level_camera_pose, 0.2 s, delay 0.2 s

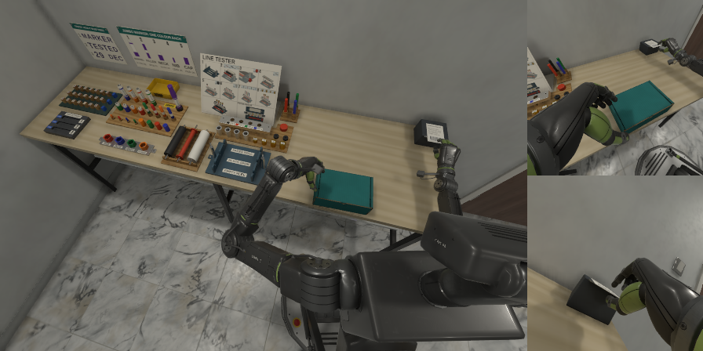R 796 900 668, 23 47 85, 13 -89 45, 9, tips 15 29 124, 15 64 126, 6 43 74, -10 40 66, -22 39 60. L 184 758 412, 48 85 -20, -36 -2 -93, 67, tips 14 -6 125, 21 -88 126, 4 -88 126, -13 -89 122, -27 -91 109. Base. Camera 1783, -2 87 49, 100 2 0
R699725417523547585513411545009t500500500i500500500m500500500r500500500l500500500 L546690353548585480464498407067t500500500i500500500m500500500r500500500l500500500 B500500500

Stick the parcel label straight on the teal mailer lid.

R701726422524547585513412545009t500500501i499501500l500500501 L546690353548585480464498407068r500501500
